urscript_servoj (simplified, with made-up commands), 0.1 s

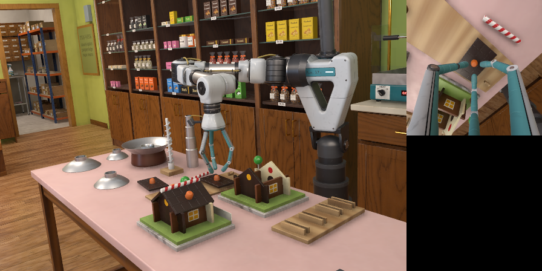R joints 105 62 -102 134 91 -85 -100, 463 -230 63, -1 0 -100, -99 16 1, 33, tips 0 -23 200, 20 12 199, -19 11 200. Torso joints 278. Base. Camera 1569 654 502, -75 -63 -22, -63 77 -8
servoj([1.8359, 1.0850, -1.7869, 2.3373, 1.5835, -1.4751, -1.7410])
rq_move(207)
set_thumb([0.000, -0.023, 0.200])
set_index([0.020, 0.012, 0.199])
set_middle([-0.019, 0.011, 0.200])
set_torso([0.278])
set_base([0.000, 0.000, 0.0000])

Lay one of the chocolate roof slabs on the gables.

servoj([1.8289, 1.0854, -1.7911, 2.3380, 1.5727, -1.4726, -1.7397])
set_index([0.020, 0.012, 0.200])
set_middle([-0.018, 0.011, 0.199])
set_base([0.000, 0.000, -0.0005])
